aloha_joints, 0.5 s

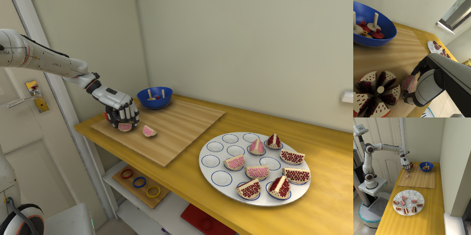R joints -62 12 102 -64 89 84, 419 388 45, 0 0 -100, 82 -57 0, 41, tips 21 24 177, 21 110 178, 9 62 105, -14 57 93, -30 55 84. Torso joints 333. Base. Camera 282 -365 452, 41 77 -48, 86 -51 -9
[-1.081, 0.216, 1.781, -1.123, 1.548, 1.464, 0.30, 0.021, 0.024, 0.177, 0.021, 0.110, 0.178, 0.009, 0.062, 0.105, -0.014, 0.057, 0.093, -0.030, 0.055, 0.084, 0.333, 0.000, 0.000, 0.000]

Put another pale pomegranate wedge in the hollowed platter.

[-1.078, 0.210, 1.776, -1.125, 1.556, 1.451, 0.15, 0.021, 0.033, 0.176, 0.022, 0.100, 0.177, 0.009, 0.061, 0.096, -0.014, 0.058, 0.085, -0.029, 0.056, 0.077, 0.333, 0.000, 0.000, 0.000]
